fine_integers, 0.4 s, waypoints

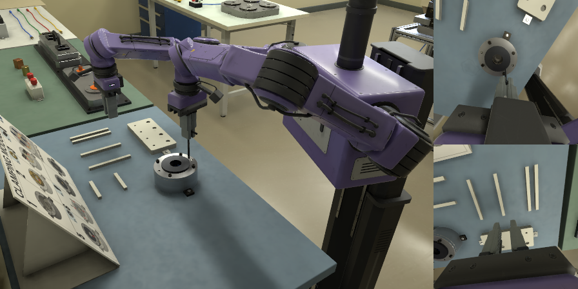R 629 -324 123, -1 -1 -100, 32 -95 0, 22. L 431 -97 154, 0 0 -100, -85 -53 0, 4. Base. Camera 593 786 680, -22 -82 -53, -97 25 2
62936,-32379,12319,30959,5099,-129,2166,43082,-9715,15356,27425,-15293,21,441,0,0,0

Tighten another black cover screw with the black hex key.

62934,-32391,12339,30960,5098,-124,2166,42643,-8254,15471,31386,704,-32,1,0,-2,0
